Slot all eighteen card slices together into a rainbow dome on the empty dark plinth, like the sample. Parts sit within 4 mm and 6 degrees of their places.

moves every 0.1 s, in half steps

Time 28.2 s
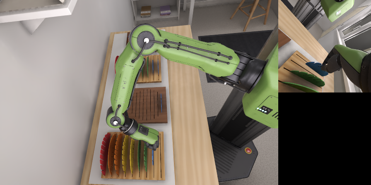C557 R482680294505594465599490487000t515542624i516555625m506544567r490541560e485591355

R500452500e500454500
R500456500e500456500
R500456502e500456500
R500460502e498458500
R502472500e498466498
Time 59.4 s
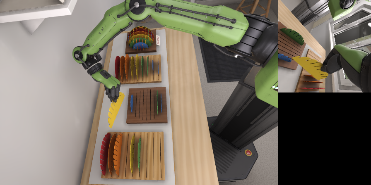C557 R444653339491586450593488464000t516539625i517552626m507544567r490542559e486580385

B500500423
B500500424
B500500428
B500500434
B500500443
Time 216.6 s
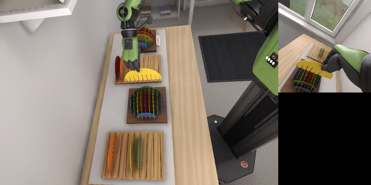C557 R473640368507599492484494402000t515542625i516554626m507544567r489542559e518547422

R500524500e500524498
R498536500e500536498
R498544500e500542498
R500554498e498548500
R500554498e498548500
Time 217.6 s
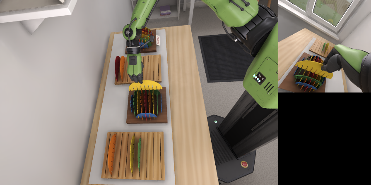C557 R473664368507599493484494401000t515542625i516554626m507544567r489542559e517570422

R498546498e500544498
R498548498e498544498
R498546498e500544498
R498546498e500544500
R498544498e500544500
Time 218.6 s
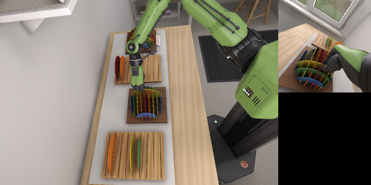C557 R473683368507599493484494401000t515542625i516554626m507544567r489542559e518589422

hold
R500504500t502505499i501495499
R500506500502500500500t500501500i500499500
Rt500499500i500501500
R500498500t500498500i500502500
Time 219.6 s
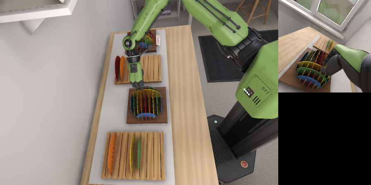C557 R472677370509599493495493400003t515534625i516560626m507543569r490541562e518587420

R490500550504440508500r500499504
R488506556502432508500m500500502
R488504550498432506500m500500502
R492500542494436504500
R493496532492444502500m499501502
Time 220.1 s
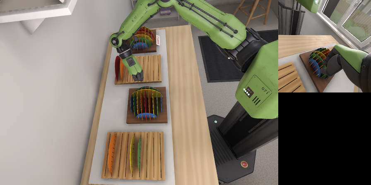C557 R469677382506600497546494411004t515533625i515561626m507543573r490540566e509590411

R495496522492458500500
R496498512494472500500m500501501
hold
R500500500500496500500
R500500500
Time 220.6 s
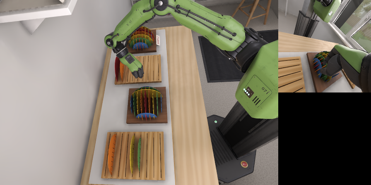C557 R469676387507600493569490428004t515533625i516561626m506544574r490540566e505592406

hold
B500500501
B500500507
B500500518
B500500532
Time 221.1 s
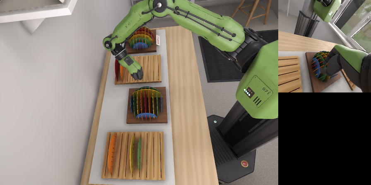C557 R467676382507600493571490430004t515533625i516561626m506544574r490540566e503592404

R500500496 B500500545
B500500556
R500500496 B500500564
B500500571
B500500575
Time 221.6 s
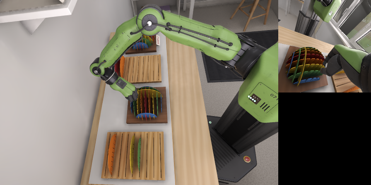C557 R460676349508600495585490448004t515533625i516561626m506544574r490540566e491592380

R500498498 B500500577
B500500576
B500500573
B500500568
B500500561
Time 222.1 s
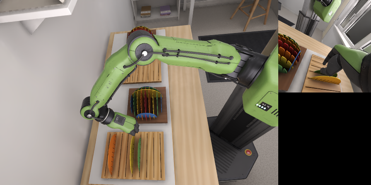C557 R462676309509600497596490473004t515533625i516561626m506544574r490540566e483592347

B500500551
B500500540
R500500502 B500500527
B500500514
R498500504
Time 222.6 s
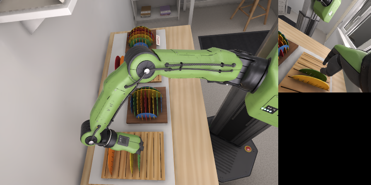C557 R466676293509600499598490484004t515533625i516561626m506544574r490540566e483592331

hold
hold
hold
hold
R502516500500500502500
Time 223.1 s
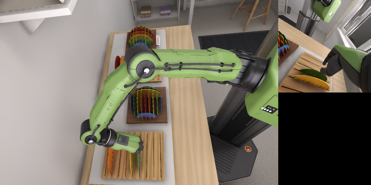C557 R465676294509600498598490484004t515533625i516561626m506544574r490540566e483592331

R502534500500500504500
R502548500500500506500
R502552500500498506500
R502544502502498506500
R502532500
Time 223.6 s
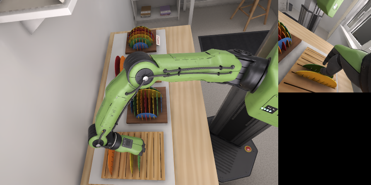C557 R466688294505600499599495484004t515533625i516561626m506544574r490540566e482596329

R500516500500500504500
hold
hold
Rt500505500i501494500
Rt500506500i501493500
Rt500506500i501493500
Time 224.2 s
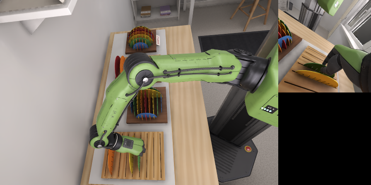C557 R465690294504600499599496484001t515535625i516558626m506544574r490540566e482597328

Rt500505500i501494499
Rt500504500
Rt501505498i501493498m500500499
Rt501507497i501492497m500500497r500500497
hold
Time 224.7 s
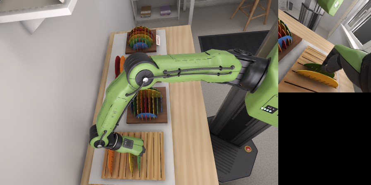C557 R465690294504600499599496484000t515540625i517552626m506544573r490540565e482597328

R502500500i501493498m500500497r501500497
Rm500500497r501500497
R500492500m500500497e500492500
R500478500e500478500
R502462500m500500497r499501499e500464500
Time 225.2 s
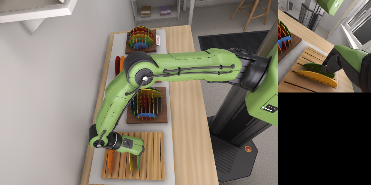C557 R465688294504600499599496484000t515539624i517552626m507544568r491540560e482595328

R502452500e500454500
R502442500e500450502
R500442500e500450502
R500448502e500454502
R500454502e500456500
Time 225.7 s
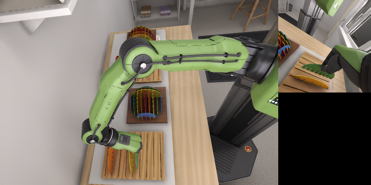C557 R465673294504600499599496484000t515539624i517552626m507544566r490541560e482582329

R502456502e500456500
R502454502e500456500
R502454502e500456500
R500460502e500458498
R502474502e498466498
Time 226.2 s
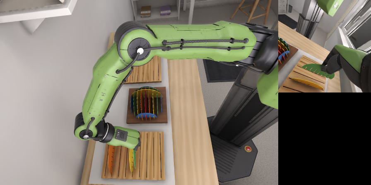C557 R466662294504600499599496484000t515539624i517552626m507544566r490541560e482570329

R502488500e500484498
hold
hold
hold
R500498500
hold
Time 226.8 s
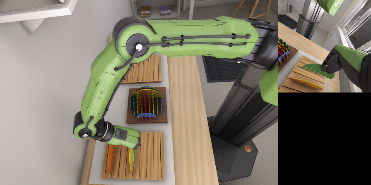C557 R466660294504600499599496484000t515539624i517552626m507544566r490541560e482567328

B500500493
B500500480
B500500464
R498498504 B500500450
B500500440
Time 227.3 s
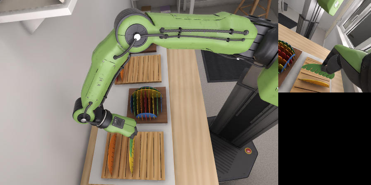C557 R462660308504600499597496475000t515539624i517552626m507544566r490541560e481567340

R500500504 B500500432
B500500427
R502500500500500500500 B500500426
R502498500 B500500428
B500500432
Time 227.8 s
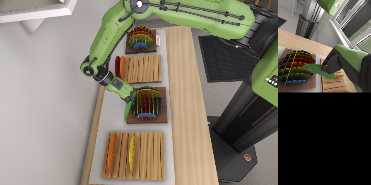C557 R460660343504600498588496453000t515539624i517552626m507544566r490541560e487568373

B500500440
B500500450
B500500463
B500500477
R500500496
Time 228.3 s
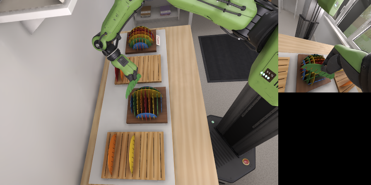C557 R464660371503600497577496437000t515539624i517552626m507544566r490541560e495568392

hold
hold
R500498498
hold
hold
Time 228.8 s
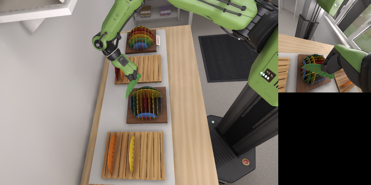C557 R464660371503600497577496437000t515539624i517552626m507544566r490541560e495567392

Rt502508498i500495498r500501499
R502502494502506502500
R504502490504514502500
R507504482504526504500
R511504474504536506500
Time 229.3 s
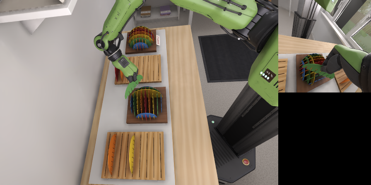C557 R465661369501600500570499429000t515538625i517550625m507544566r489542559e496566394

R513502468504542506500
R513498464502546506500
R515496459500546504500
R518492457498546502500
R520488455496546500500
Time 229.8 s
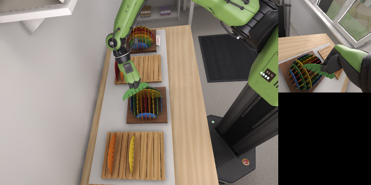C557 R468661360497600502540503408000t515538625i517550625m507544566r489542559e502560402

R520484453494546500500
R522480453492546500500
R522476453490546498500
R522474457488540496500
R521476463488534496500
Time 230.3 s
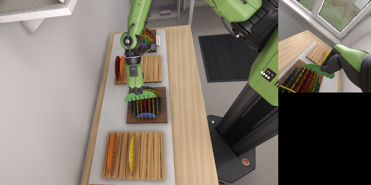C557 R474655348498600497498497400000t515538625i517550625m507544566r489542559e509557410

R515482471490526498500
R509486482494516498500
R504492492496508500500
R502498498498502500500
hold
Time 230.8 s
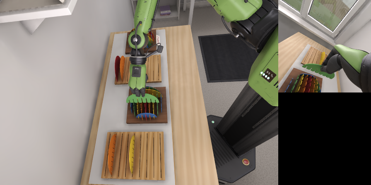C557 R477652342499600491481491402000t515538625i517550625m507544566r489542559e511556412

hold
R502502498508496498500
R504502498514494497500
R502502496510496498500
hold
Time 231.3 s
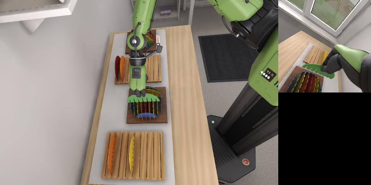C557 R477652342500600497483497401000t515538625i517550625m507544566r489542559e509553407

hold
hold
hold
hold
hold
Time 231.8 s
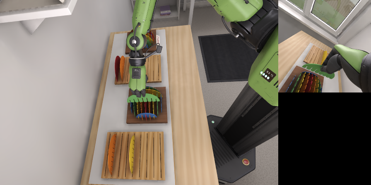C557 R477652342501600497483497401000t515538625i517550625m507544566r489542559e509553407

hold
hold
R500504500
R500514498e500512498
R500526498e500526498
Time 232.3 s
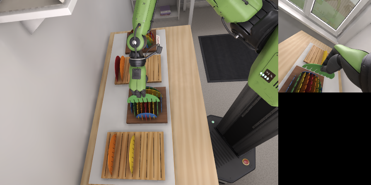C557 R477654342500600497483497401000t515538625i517550625m507544566r489542559e509554407

R500540500e500538500
R500550500e498546500
R500556500e498550500
R500552498e498548500
R500548496e500546500
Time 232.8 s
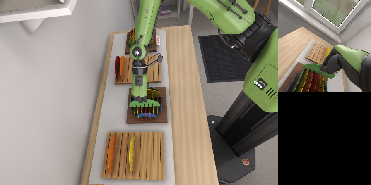C557 R477667342500600497483497401000t515538625i517550625m507544566r489542559e509567407

R500546496e500544498
R498546496e500544498
R498546496e500544500
R498546496e500544500
R500542496t501509497e500542500
